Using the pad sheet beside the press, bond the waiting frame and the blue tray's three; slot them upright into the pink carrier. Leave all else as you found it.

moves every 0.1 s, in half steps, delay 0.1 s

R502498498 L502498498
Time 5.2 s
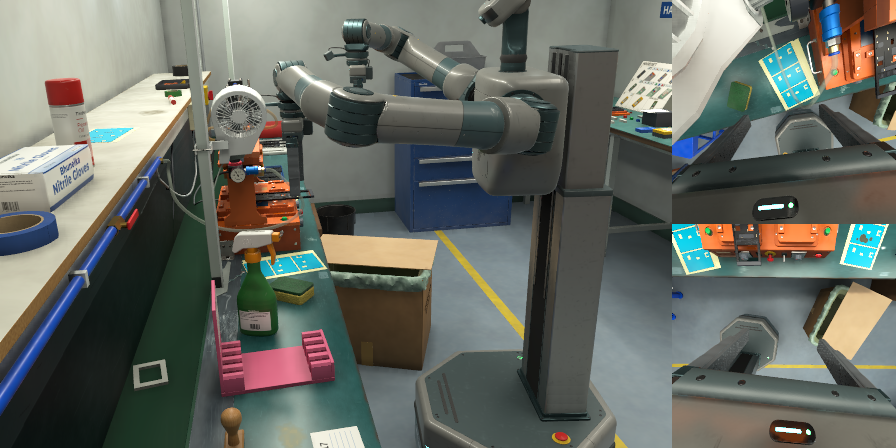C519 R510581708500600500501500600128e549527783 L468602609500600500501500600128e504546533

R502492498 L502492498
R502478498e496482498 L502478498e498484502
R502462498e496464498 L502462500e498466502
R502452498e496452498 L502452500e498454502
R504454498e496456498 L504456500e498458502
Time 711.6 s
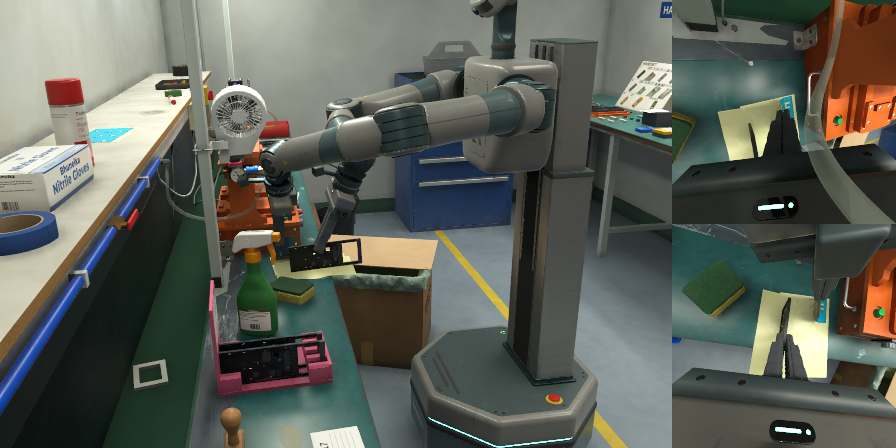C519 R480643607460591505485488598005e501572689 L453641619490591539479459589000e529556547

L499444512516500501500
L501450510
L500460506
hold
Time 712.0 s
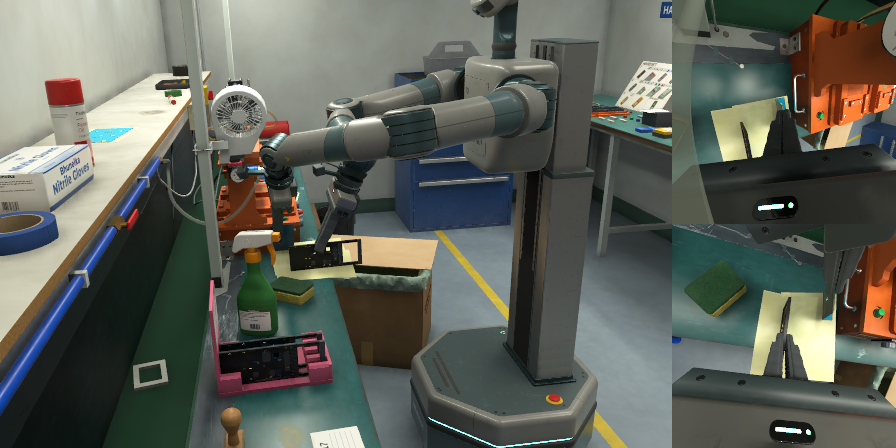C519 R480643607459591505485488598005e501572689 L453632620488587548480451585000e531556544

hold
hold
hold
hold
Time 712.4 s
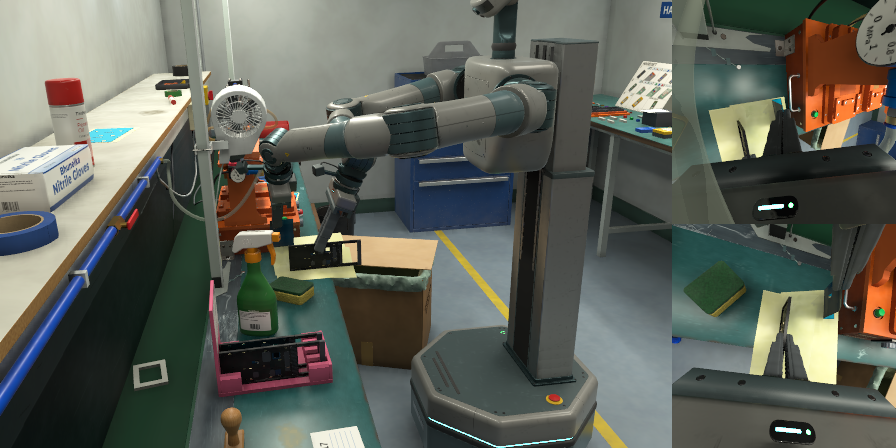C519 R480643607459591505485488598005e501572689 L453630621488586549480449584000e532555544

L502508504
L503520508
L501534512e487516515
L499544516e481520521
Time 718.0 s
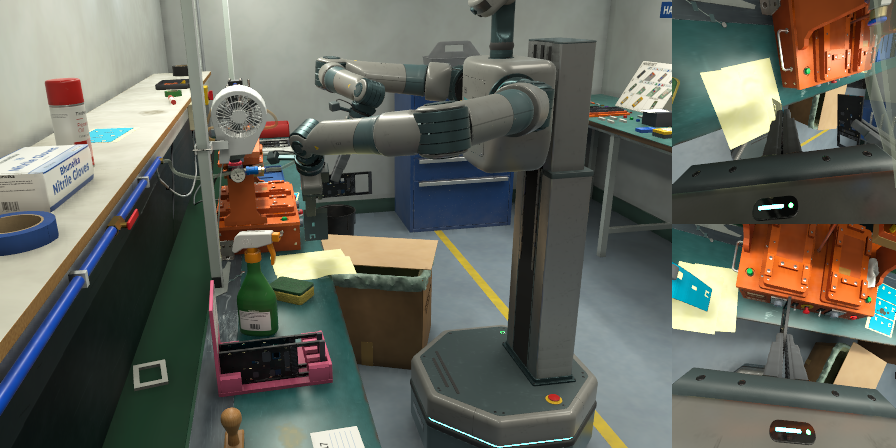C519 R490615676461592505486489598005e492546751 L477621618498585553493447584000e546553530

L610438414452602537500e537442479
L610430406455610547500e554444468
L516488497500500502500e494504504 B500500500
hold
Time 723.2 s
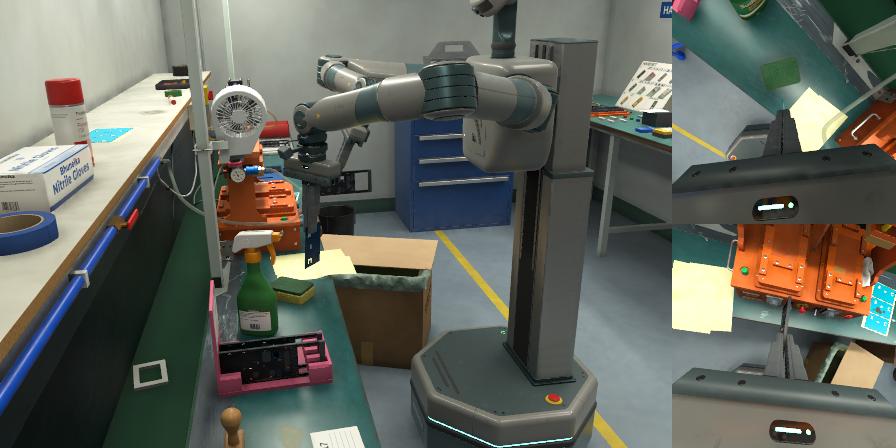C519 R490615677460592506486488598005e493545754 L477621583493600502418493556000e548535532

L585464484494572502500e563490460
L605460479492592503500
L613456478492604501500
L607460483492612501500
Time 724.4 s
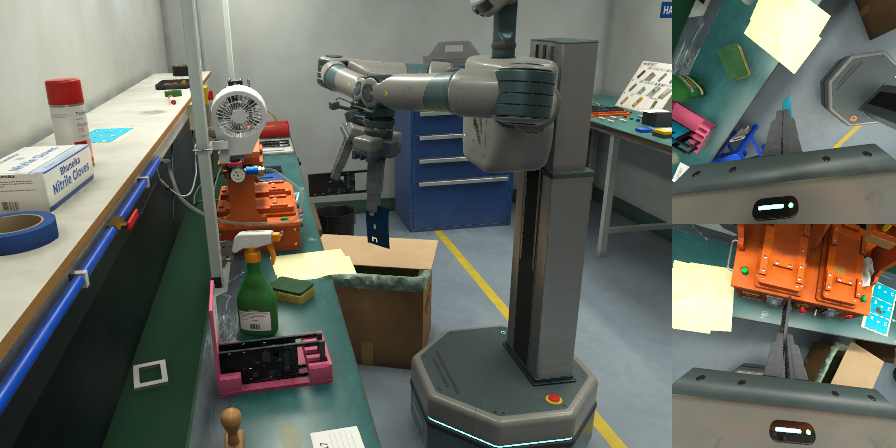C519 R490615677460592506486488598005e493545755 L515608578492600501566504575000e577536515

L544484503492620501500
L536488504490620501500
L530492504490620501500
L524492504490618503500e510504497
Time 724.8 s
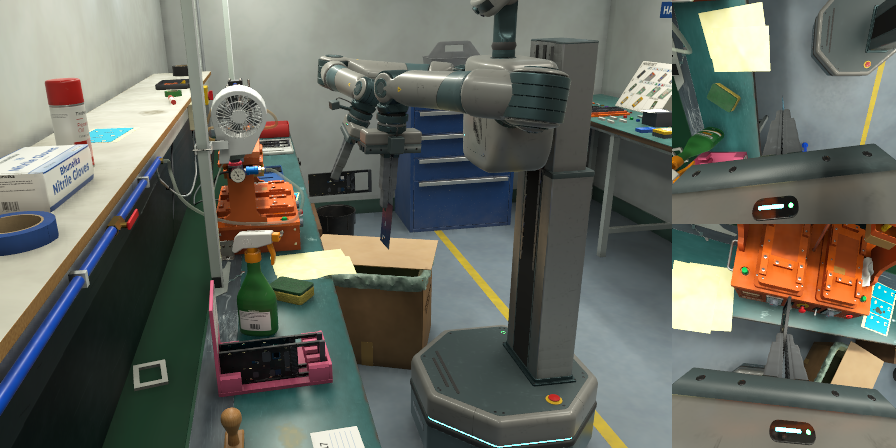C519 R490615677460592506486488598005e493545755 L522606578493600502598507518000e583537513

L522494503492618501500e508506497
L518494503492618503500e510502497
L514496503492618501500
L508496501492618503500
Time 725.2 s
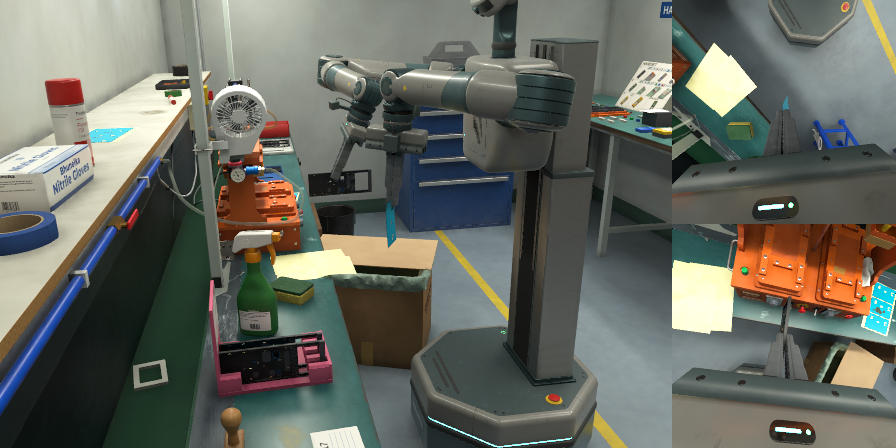C519 R490615677460592506486488598005e493545755 L525605578493600502589507455000e585538512

L504496502490618503500
L502498502492610503500
L502498502492600503500e496500502
L502498502494578500500
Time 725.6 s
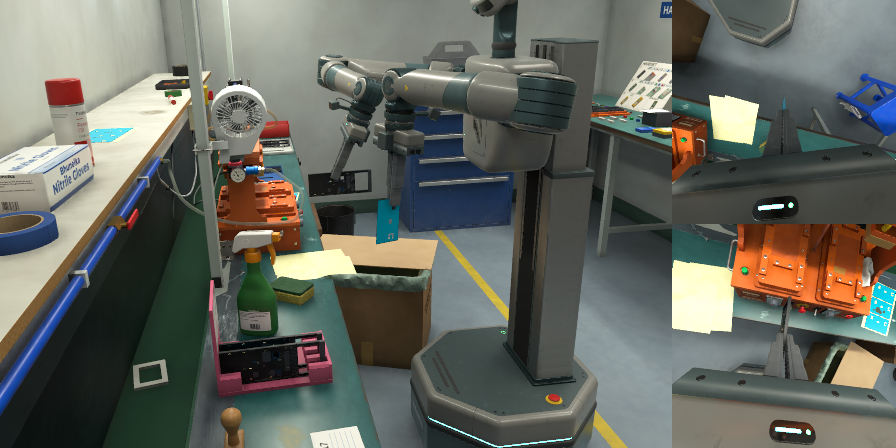C519 R490615677460592506486488598005e493545755 L525605578493600502545505411000e585539512

L502498502496558500500
L502498502498536500500
hold
hold
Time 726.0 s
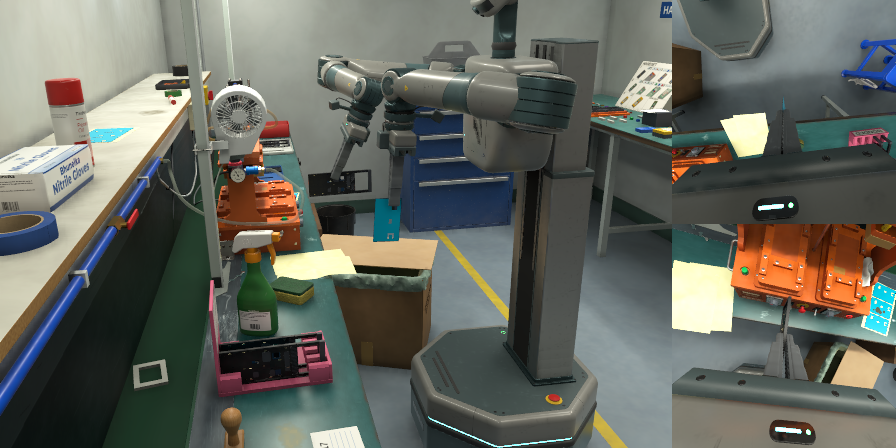C519 R490615677460592506486488598005e493545755 L525605578493600502514503401000e585539512

hold
hold
hold
B500501500
B500506500
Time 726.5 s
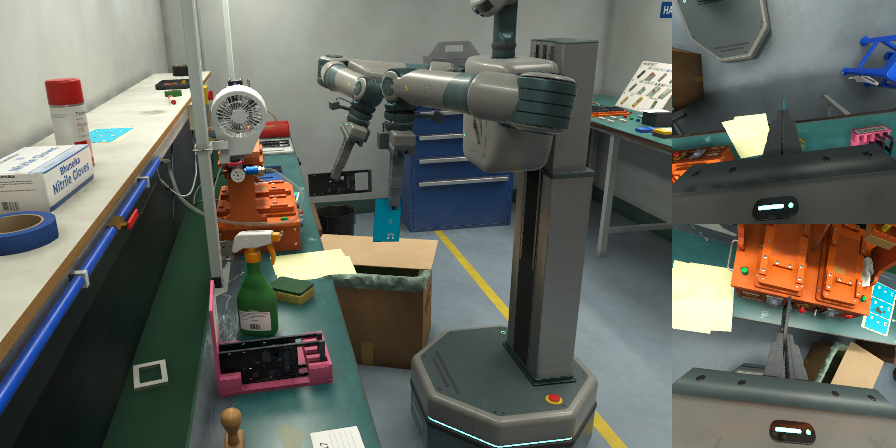C519 R490615677460592506486488598005e493545755 L525605578493600502513503401000e585539512

B499513500
B498520500
B498526500
B497532500
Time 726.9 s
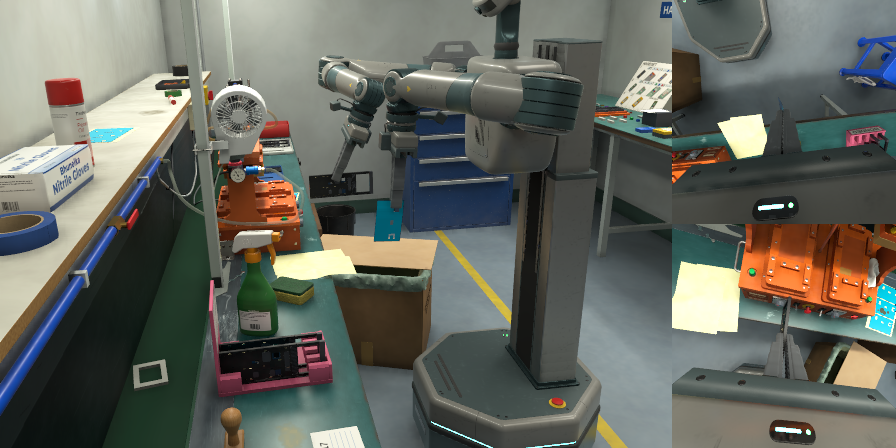C519 R492615672460592505486488598005e494545750 L527605572493600502513502401000e586539507

B496538500
B496544500
B496549501
B495554501
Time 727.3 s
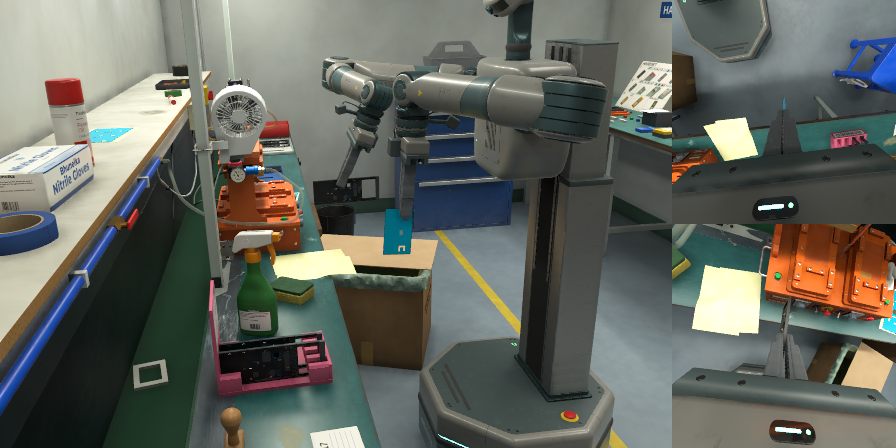C519 R495615655460592505486488598005e497545734 L530605555493600502513502401000e590539492

B494558500
L502498502 B494562500
B494565501
B494568501
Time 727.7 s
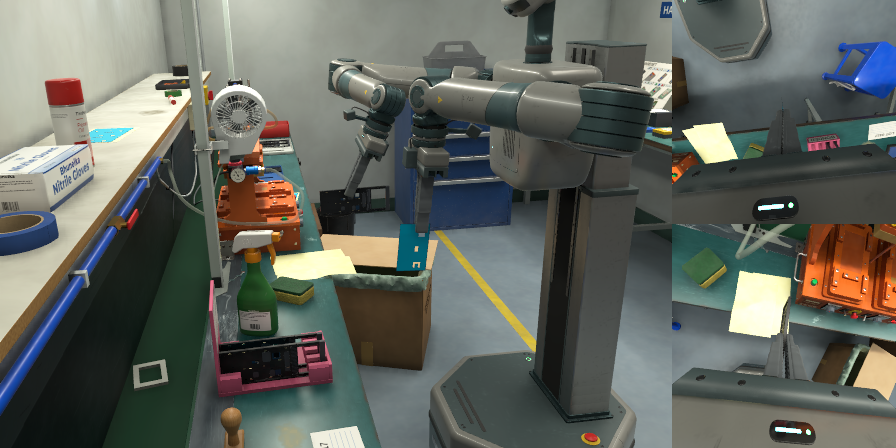C519 R501615629460592505486488598005e502545710 L536605530493600502513503401000e595539467

B494570500
B494572500
B493573501
B493574501
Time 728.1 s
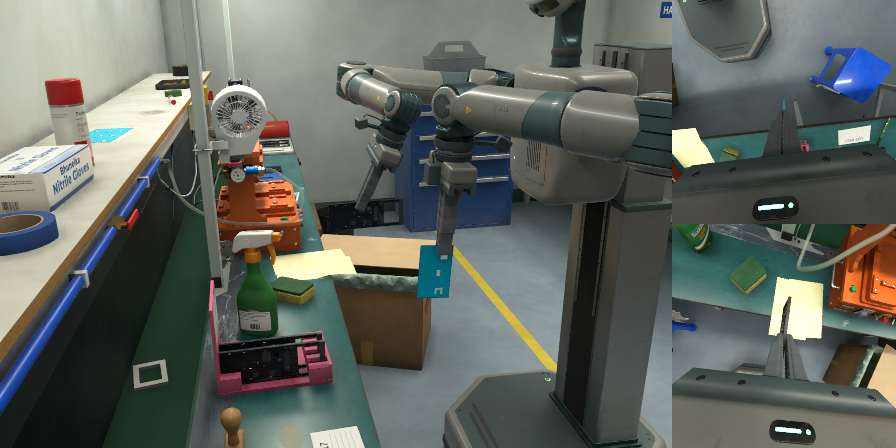C519 R507615599460592505486488598005e509545680 L542605499493600502513503401000e601539438

B493573500
B493572500
B493570501
B494569501
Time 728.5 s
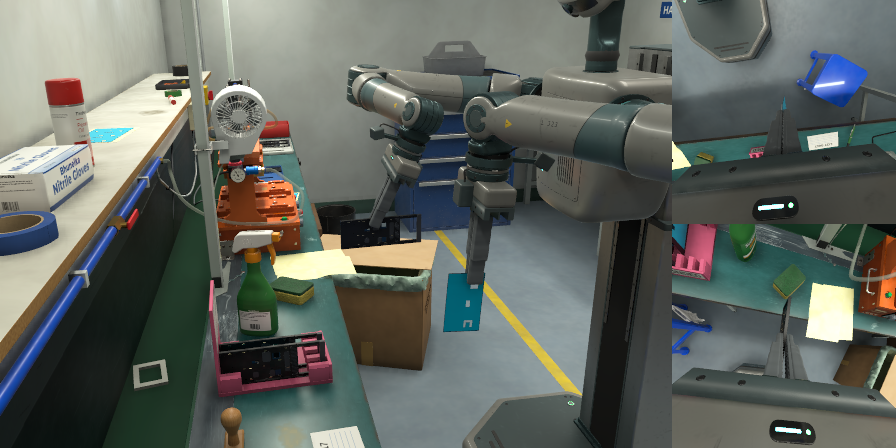C519 R514615568460592506486488598005e515545649 L550605468493600502513503401000e609539407

B494566500
B494563500
B495559500
B495555501
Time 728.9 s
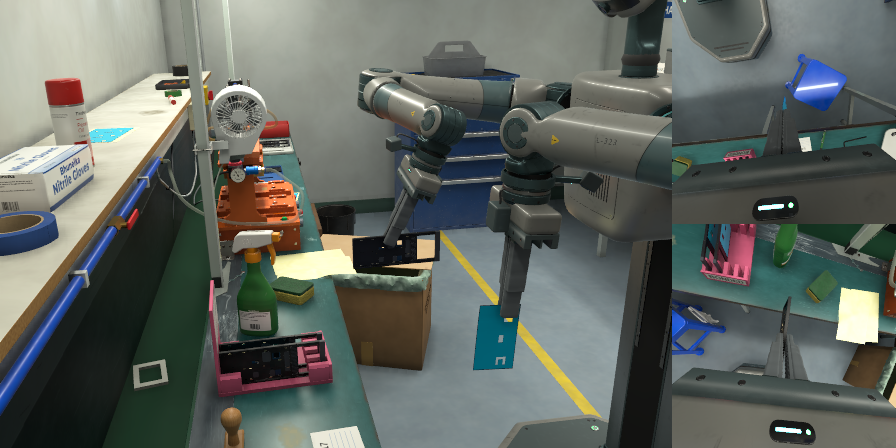C519 R520615540460592506486488598005e522545621 L556605441493600502513503401000e615539379

B495550501
B496544500
B497539500
B497533500
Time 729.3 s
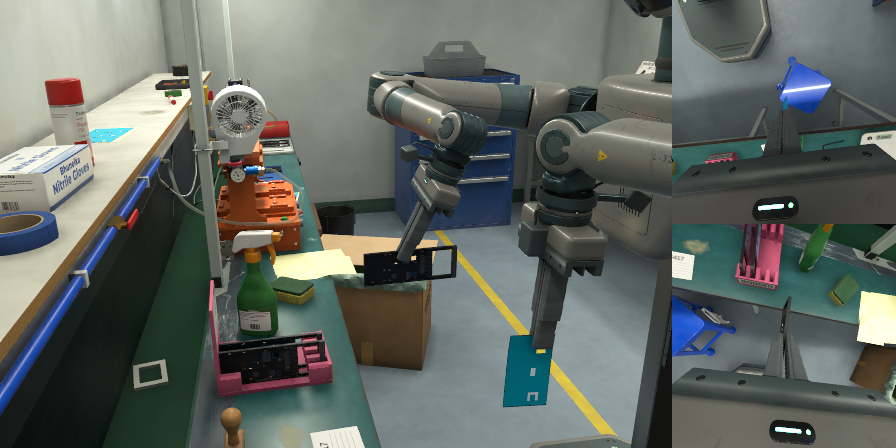C519 R525614519460592506485488598005e526545599 L560605420493600502513503401000e620539357

B497527500
B498521500
B499515500
B499508500
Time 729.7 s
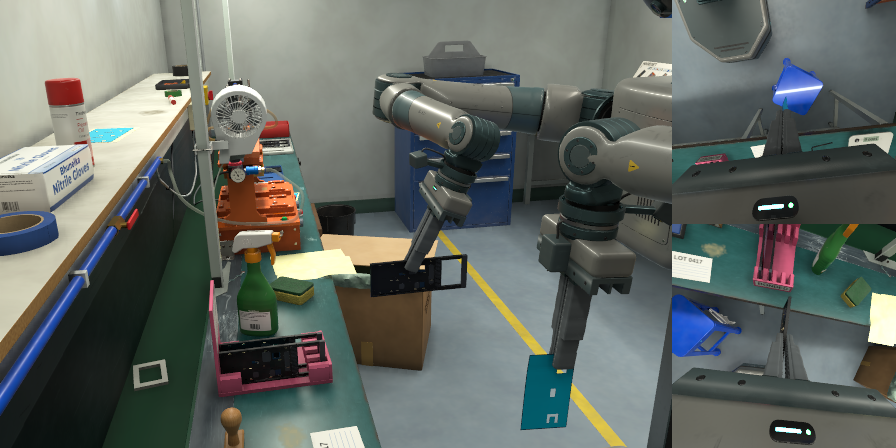C519 R527614509460592505485488598005e529545587 L563605409493600502513503401000e623539345

hold
hold
hold
L502498500
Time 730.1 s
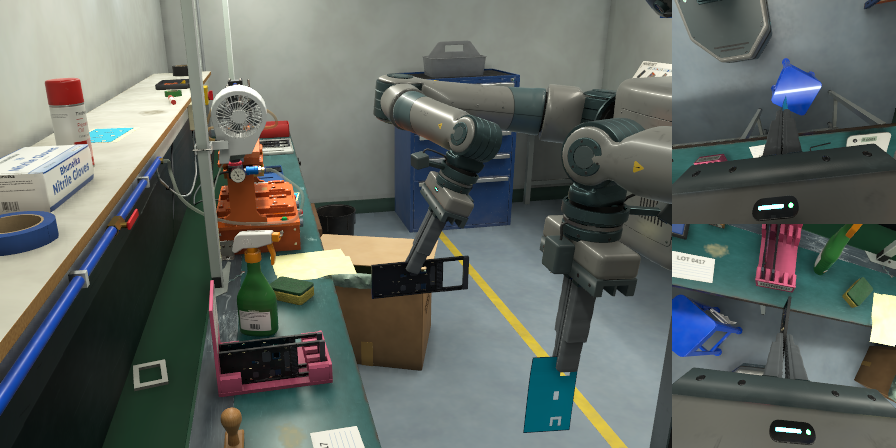C519 R527615508460592505485488598005e529545585 L563605409493600502513503401000e623539343

hold
hold
hold
hold
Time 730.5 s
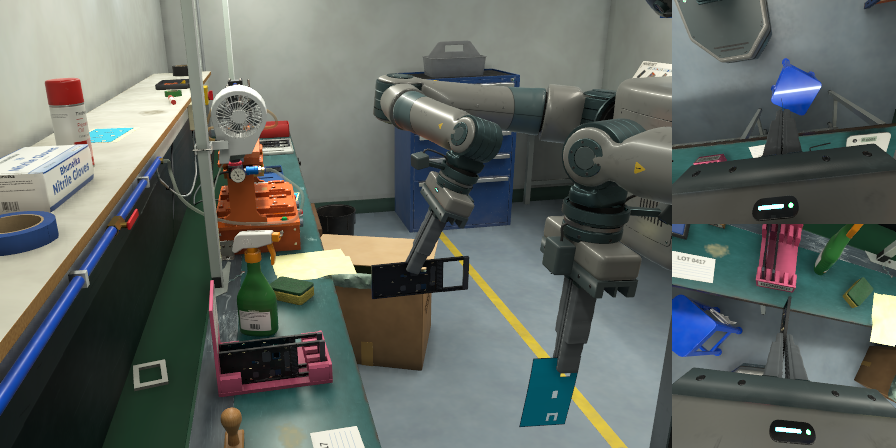C519 R528615507460592505485488598005e529545585 L563605408493600502514503401000e623539343

R484500499
R466502496500498500500
R435506490
R411508488500496500500
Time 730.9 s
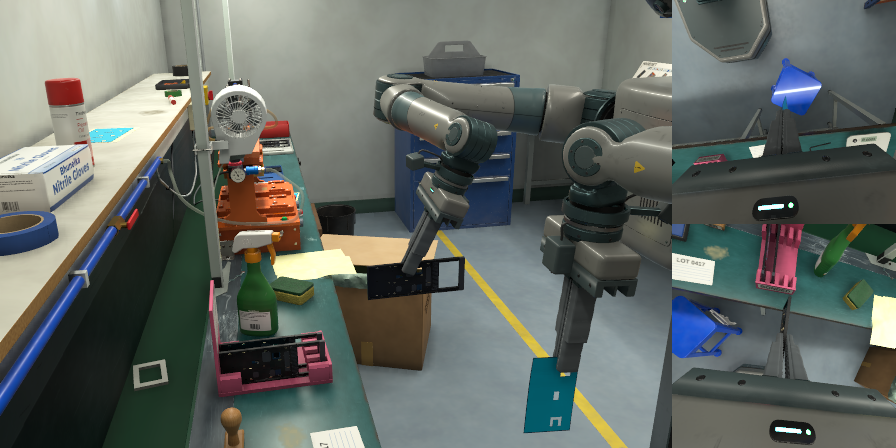C519 R524615507461592505485488598005e529546585 L563605408493600502513503401000e623539343

R393508483
R381510482498496502500e498514500
R377510482498496502500e497512492
R372510481498494502500e497508486
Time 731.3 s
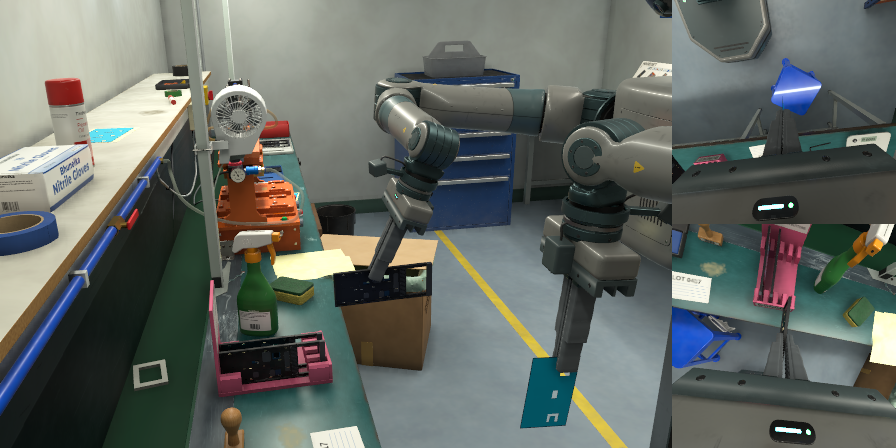C519 R507617504461592505483488598005e529548586 L563605408493600502513503401000e623539343

R372510481
R372508481498494502500
R379508482
R387508484500496504500
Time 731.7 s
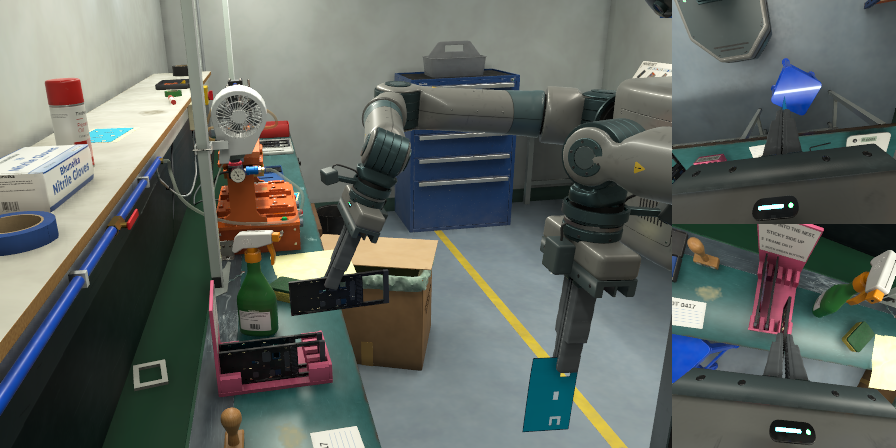C519 R487619501461592503481488597005e529549583 L563605408493600502514503401000e623539343

R407506486500496504500 L502498502
R429504489
R457502493
hold
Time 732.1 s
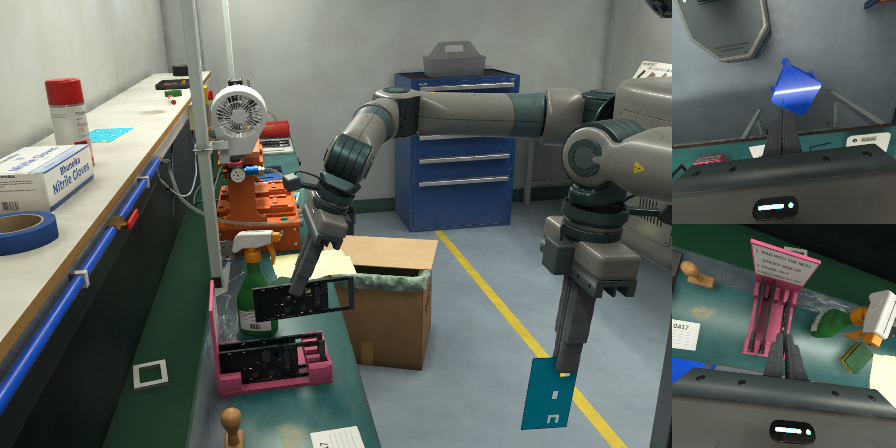C519 R472620499460592503479488597005e528552577 L563605408493600502513503401000e623539343

hold
hold
hold
hold
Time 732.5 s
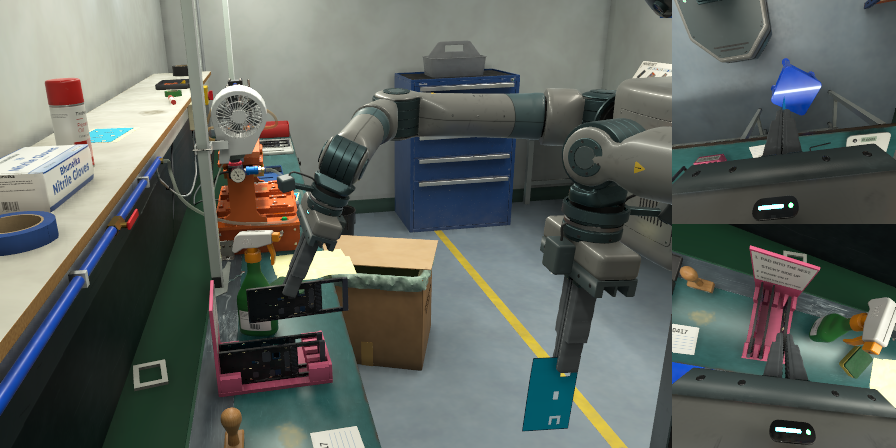C519 R470620498460591503479488597005e528552576 L563605408493600502513503401000e623539343

hold
hold
R502496502
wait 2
R486500497498502500500
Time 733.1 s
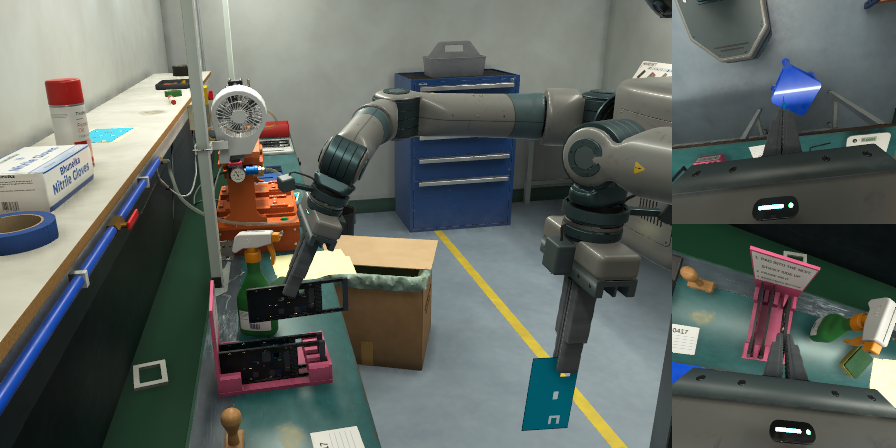C519 R470620498460591503479488597005e528552576 L563605408493600502514503401000e623539343

R469504492496504502500e499502480
R451510487496506504500
R443512486496506506500
R445518488496506504500
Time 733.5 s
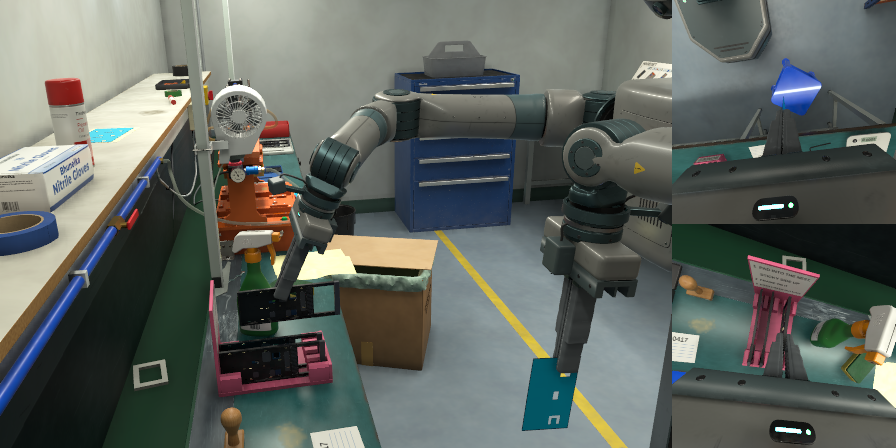C519 R465621497459591502481489598005e527553574 L563605408493600502514503401000e624540343

R453526489496504504500
R465536492
R478542495
R490540499
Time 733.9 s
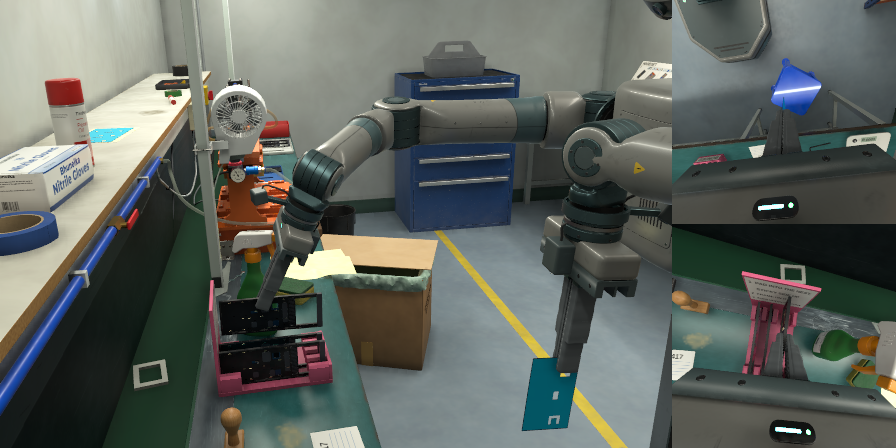C519 R458626495458591502483490598005e527556569 L563605408493600502513503401000e623540343

R496536502
R500532502
R500532502
R500530502
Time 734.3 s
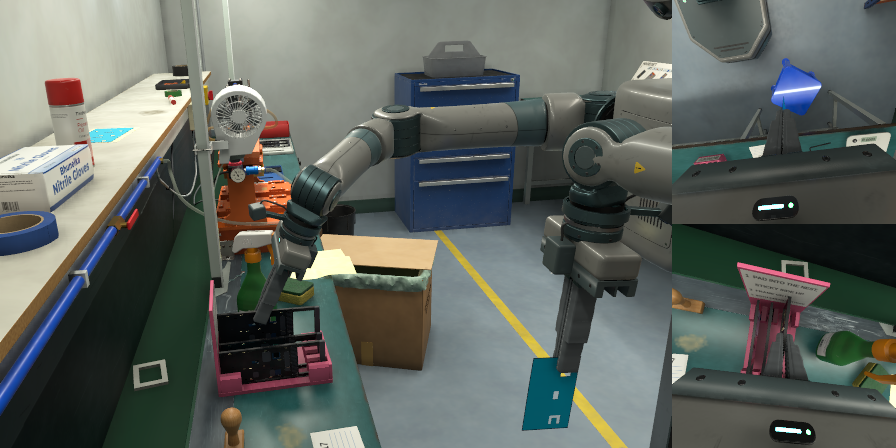C519 R457632494457590502483490598005e527560567 L563605408493600502513503401000e623540343

R500532502
R502532502
R502530502500500498500e501516490
R502530502e501512488
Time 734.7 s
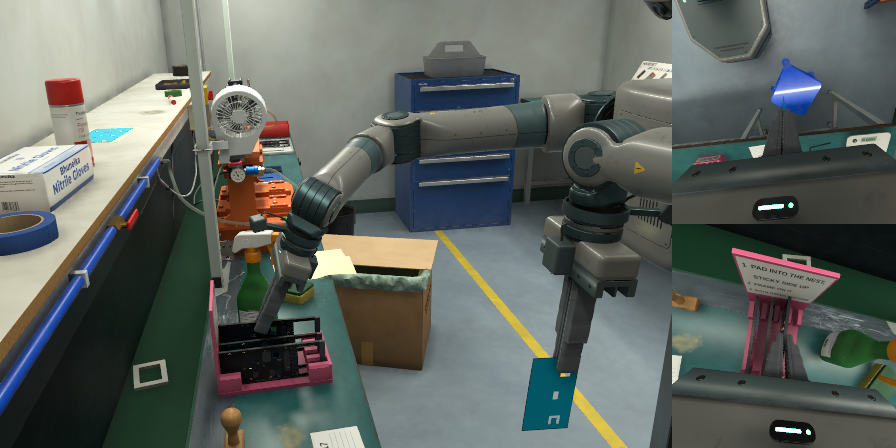C519 R457637494457590502484490598005e527563567 L563605408493600502513503401000e623540343

R502528502500502496500e501512484
Re501512488
R502510502
hold
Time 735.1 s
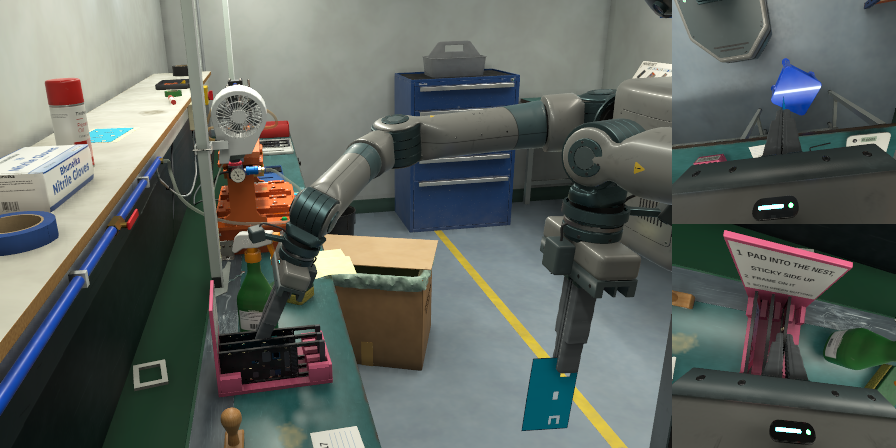C519 R457642494459591502484490598005e527565566 L563605408493600502514503401000e623539343

hold
R502498502
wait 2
R502498502500500500510
R502498502500500500509
hold
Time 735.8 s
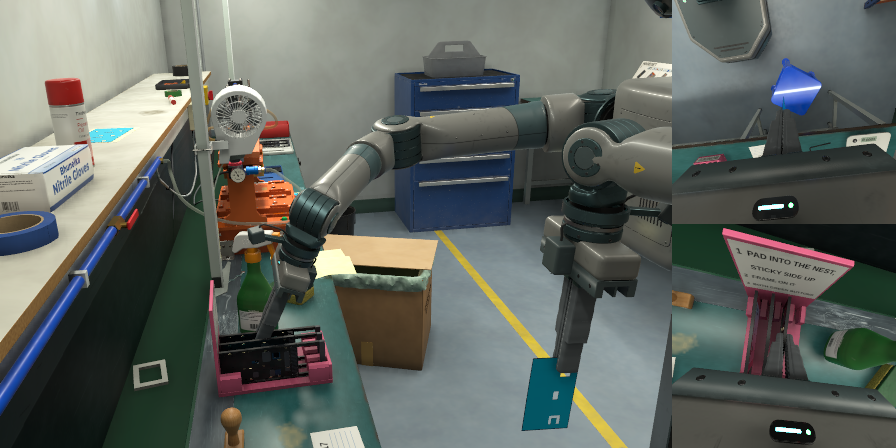C519 R457642494459591502484490598015e527565566 L563605408493600502513503401000e623539343

hold
hold
hold
R502488502
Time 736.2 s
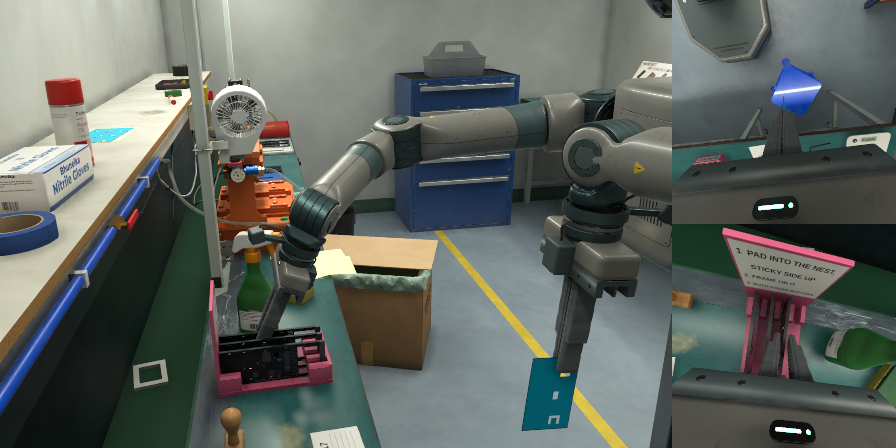C519 R457642494459591502484490598014e527565566 L563605408493600502513503401000e623539343

R502470502
R506450504
R514434505
R541434511498500500500
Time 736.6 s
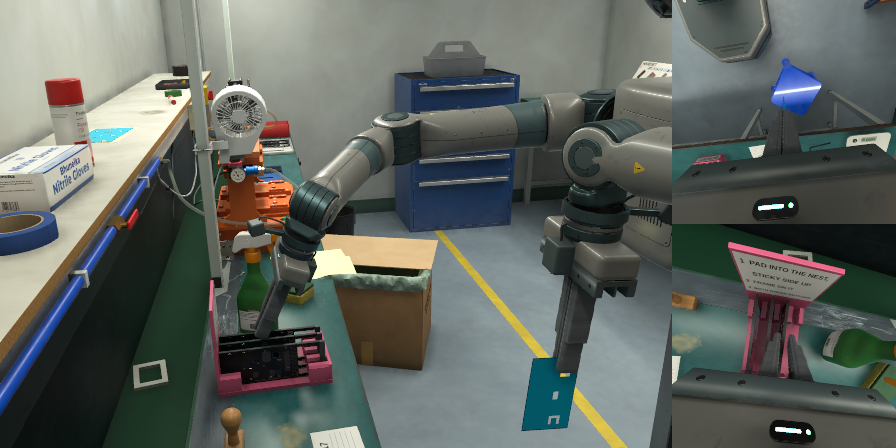C519 R457637494459591502484490598014e527564566 L563605408493600502513503401000e623539343

R577444519496500500500e502466558
R612460527494502500500e505474578
R632472531492502501500e508480584
R641478535492502499500e511488579
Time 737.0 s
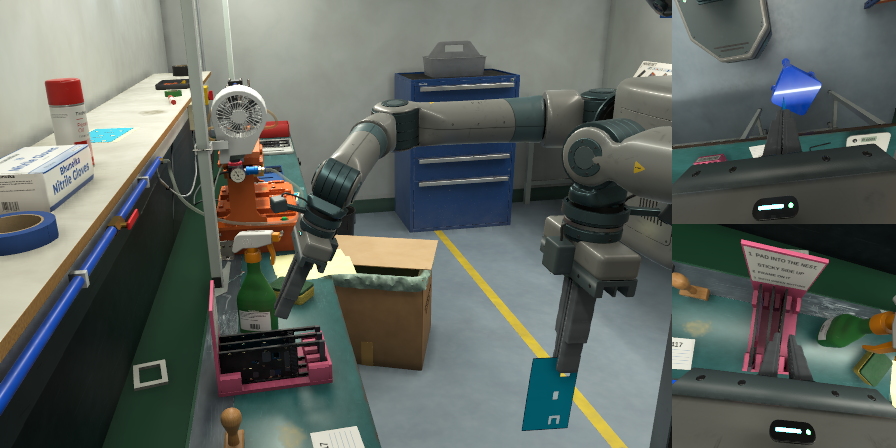C519 R469629497458591500484493599014e527558574 L563605408493600502513503401000e623539343

R645480534492502499500e511494573
R645480536492502499500e513496567
R643482542494504498500e514494565
R634484559494504496500e517496571
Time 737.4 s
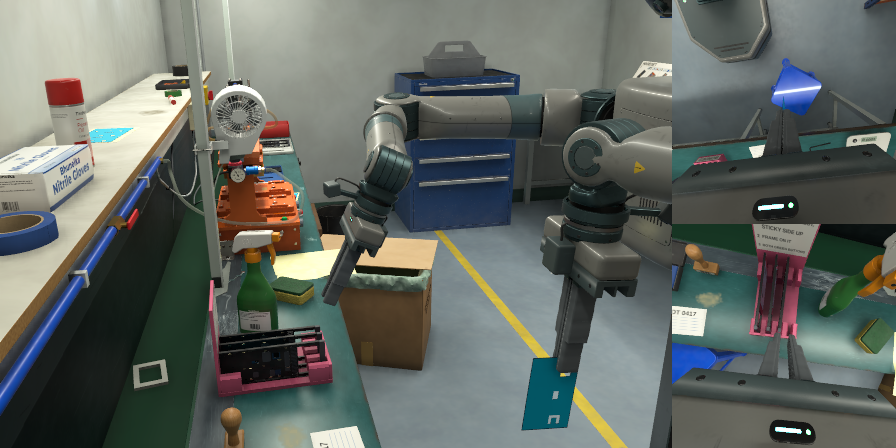C519 R491626502458591497486497599014e529556587 L563605408493600502513503401000e624539343

R622486580e526494584 Le496496502
R601488601496502496500e535494604
R580492621498500496500
R561494634500500494500
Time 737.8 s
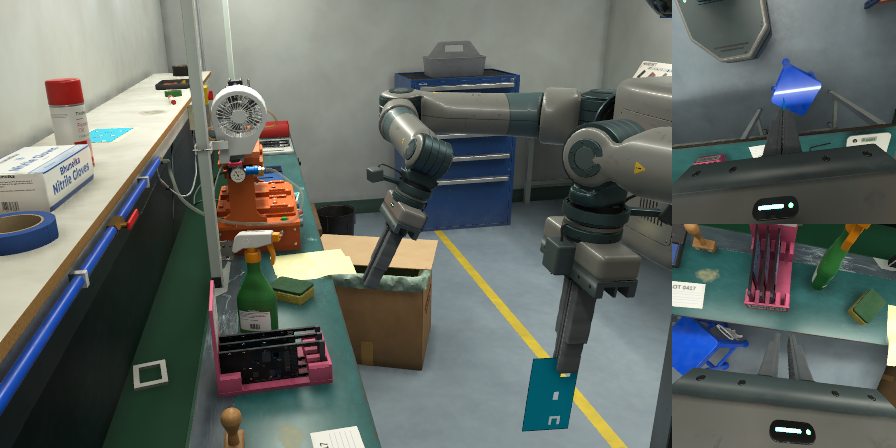C519 R509624514458591494487500599014e533555600 L563605408493600502513503401000e624539343

R548494643
R540496646502500494503
R536498646502500494500e594496640
R534498646e605494637
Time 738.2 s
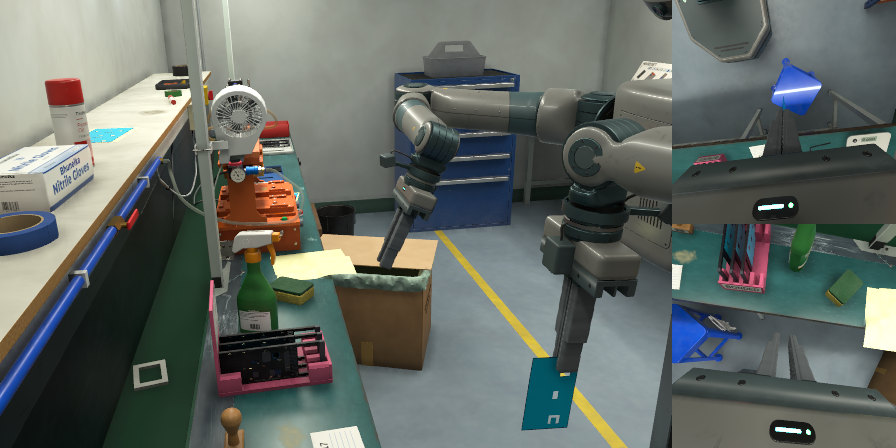C519 R517623536461592494487501599017e544555622 L563605408493600502513503401000e624539343

R534498646502502496500
R534498646502502496500
R534496644
R532496644500500496500
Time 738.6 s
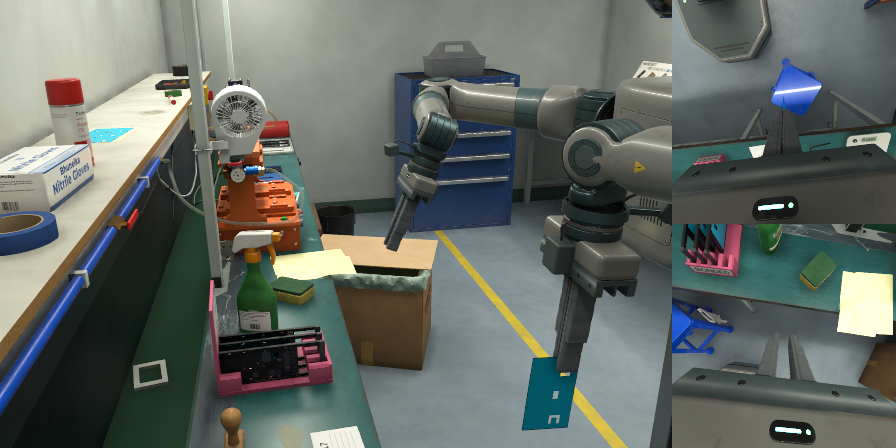C519 R522623559463593495487500599017e562555644 L563605408493600502513503401000e624539343

R534496644500500494500
R534496644
R534496644502500496500
R534496644502500496500
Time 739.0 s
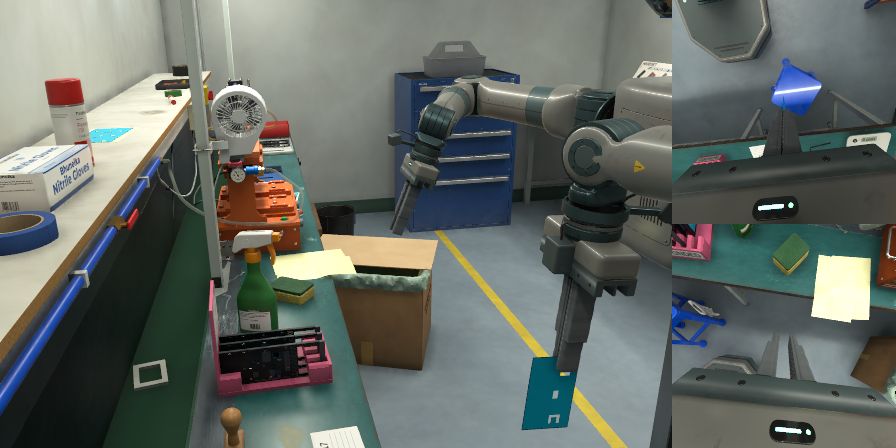C519 R527622582465593494487501599017e586556660 L563605408493600502513503401000e624539343

R532496644502500496500
R532496644502500496503
R534496644502500496500
R534496642e626510520 Le498498500
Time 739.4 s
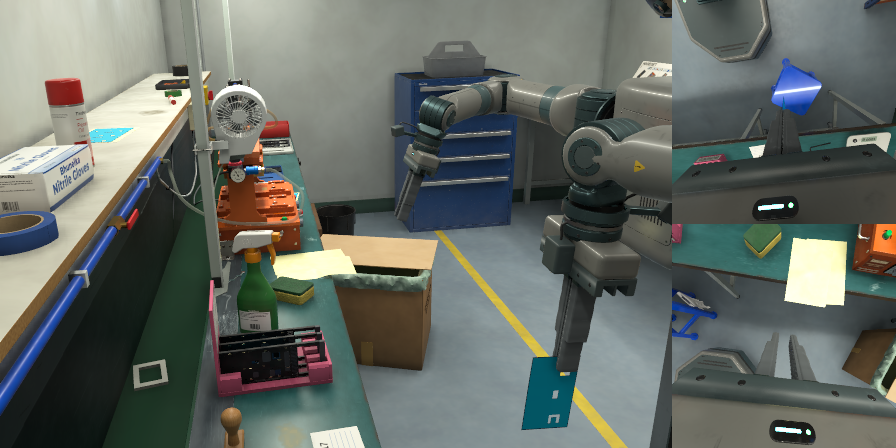C519 R532622605467594495487501599020e611557669 L563605408493600502513503401000e624539343

R532496640502502496500e613512512
R528496622e593514506
R525498599
R517498567502500498500
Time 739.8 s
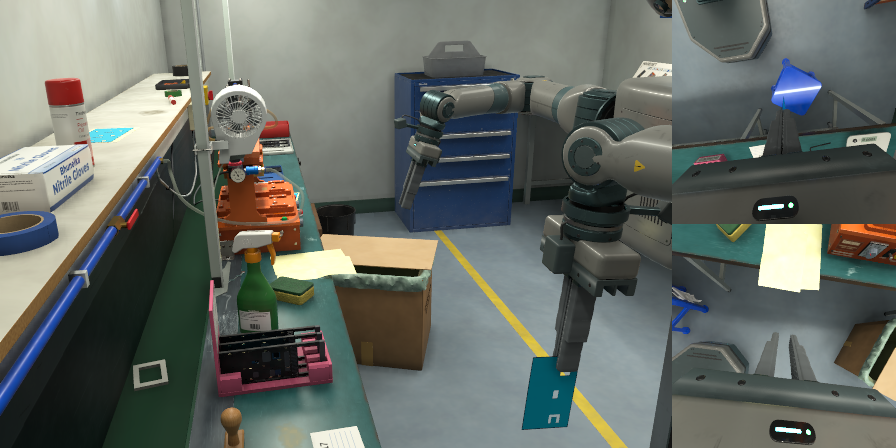C519 R537621627469595495487501599020e630558672 L563605409493600502513503401000e623538343

R511498537
hold
hold
hold
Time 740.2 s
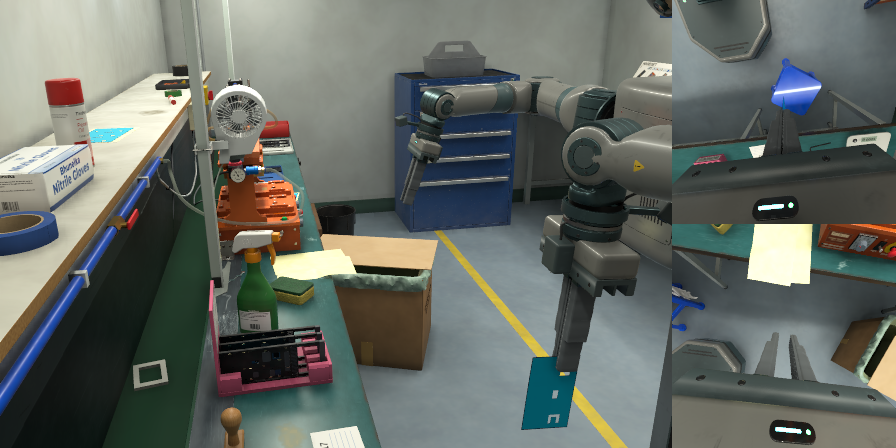C519 R538621633470595495487501599020e636559672 L563605408493600502514503401000e623538343

hold
hold
hold
R502498496
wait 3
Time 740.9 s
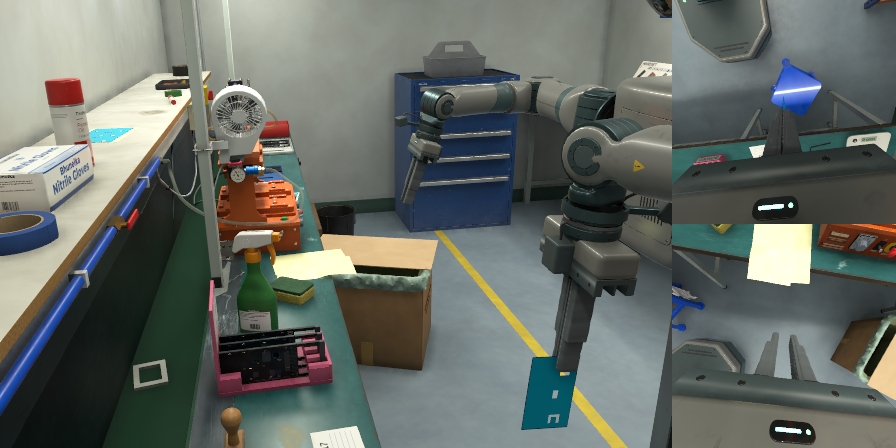C519 R538621633470595496487500599020e636559672 L563605409493600502513503401000e623538343

hold
B500499500
B501495500
B502489500
B504482500
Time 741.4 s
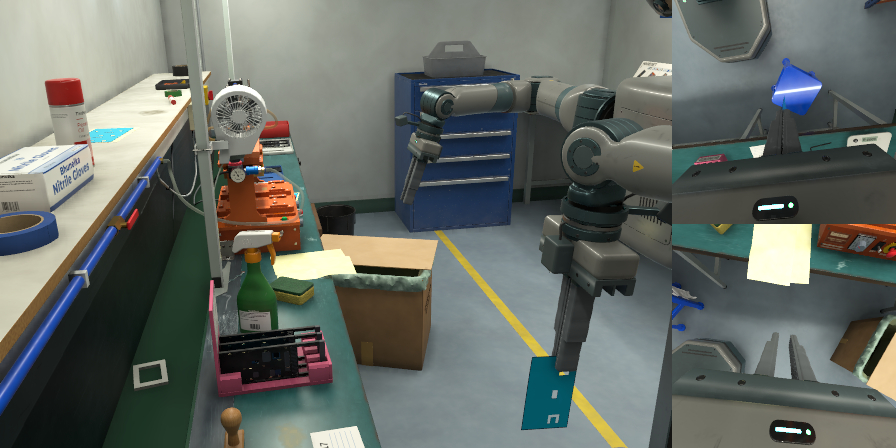C519 R538621634470595496487500599020e636559673 L563605409493600502513503401000e623538344

B505477501
B506471501
R500500502 B507466500
B508461500
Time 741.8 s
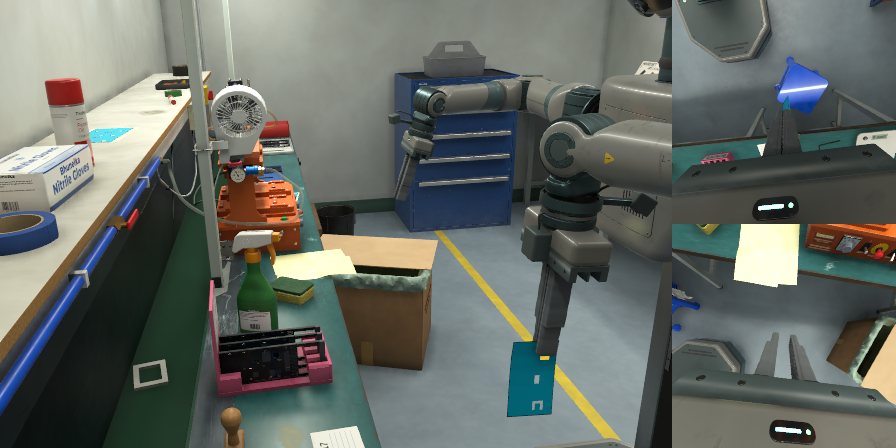C519 R534621644470595496487500599020e632559682 L559605420493600502514503401000e620538353

B509456501
B510451501
B511447500
B512444500
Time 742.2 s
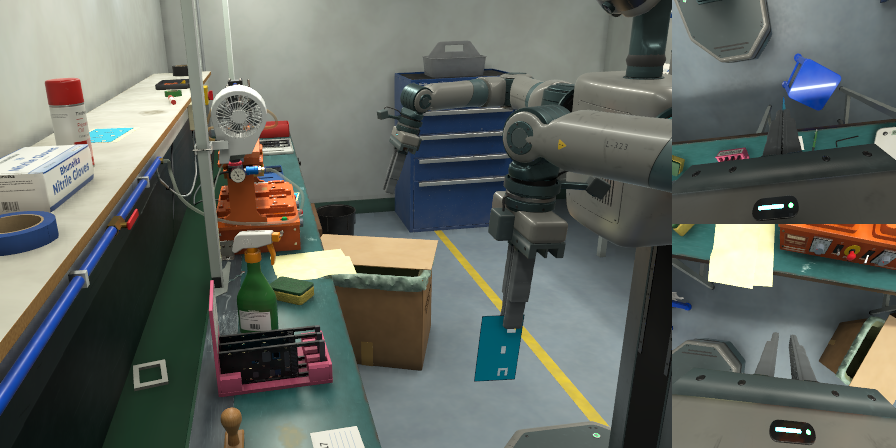C519 R527621663470595496487500599020e626559700 L553605438493600502514503401000e614538371

B513440501
B513436501
B513434501
B514432501
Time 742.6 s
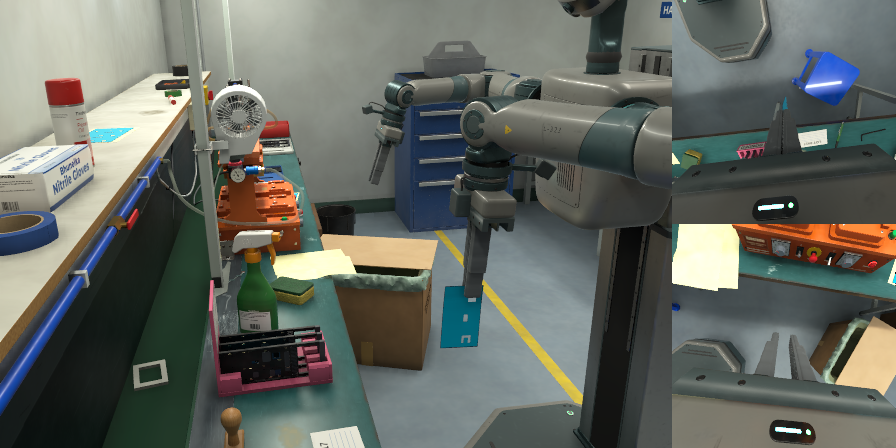C519 R518621688470595496487500599020e617559724 L544605464493600502514503401000e606538396

B515430501
B515428501
B515427501
B515427501
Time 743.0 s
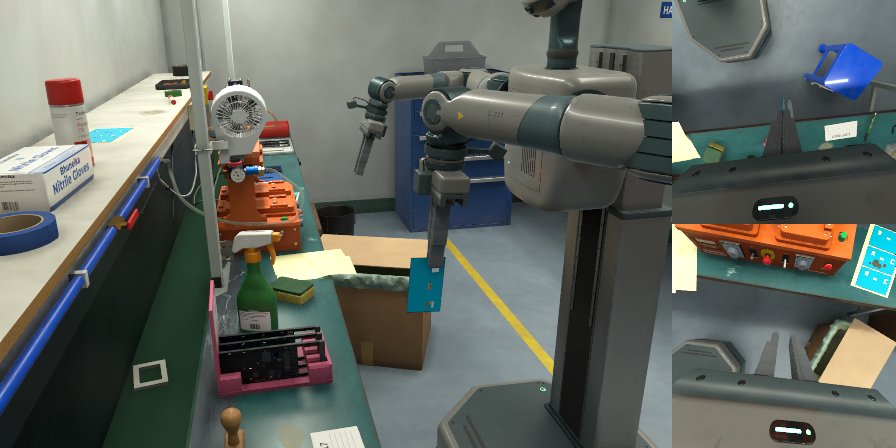C519 R507621717470595496486500599020e606559753 L534605493493600502514503401000e596538424

B515427501
B515428501
B515429501
B514430501
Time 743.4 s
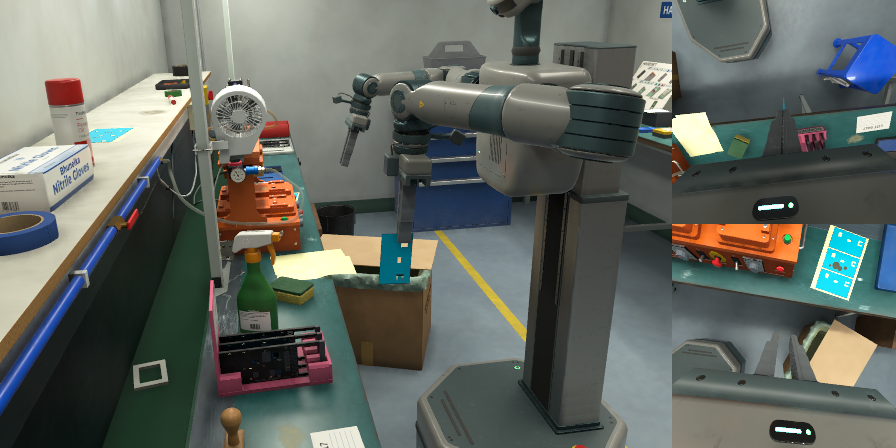C519 R496621747470595495486500599020e595559784 L524605523493600502515503401000e586538455

B514432501
B513435500
B513438500
B512441501
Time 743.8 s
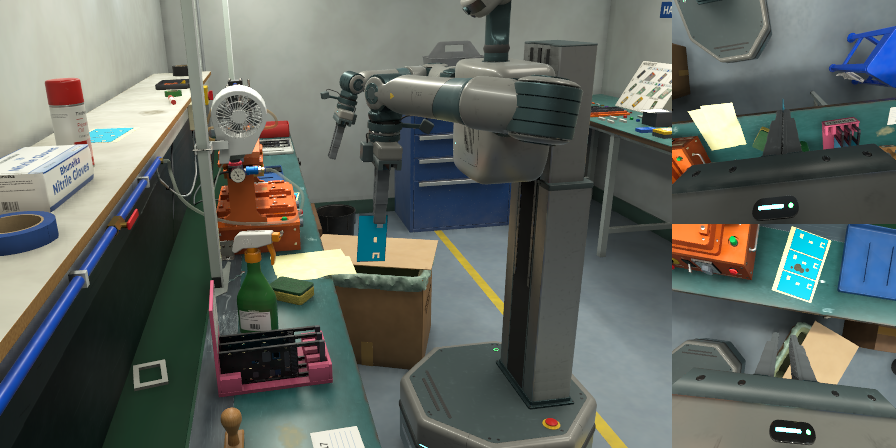C519 R486622775470595495486501599020e584559812 L514605551493600501515502401000e576538483

B512445501
B511449501
B510453500
B508458501
